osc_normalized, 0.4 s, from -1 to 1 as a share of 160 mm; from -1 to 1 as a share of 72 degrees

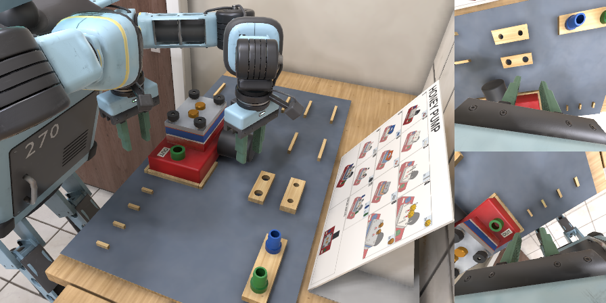R 266 43 155, 0 0 -100, -35 -94 0, 38. L 498 112 143, -1 0 -100, -38 -92 0, 39. Base. Camera 678 -472 626, -29 73 -62, 93 38 1

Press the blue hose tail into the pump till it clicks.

[0.000, 0.000, 0.000, 0.000, 0.000, 0.000, 0.31, 0.335, -0.421, -0.140, 0.002, 0.002, 0.055, 0.29, 0.000, 0.000, 0.000]
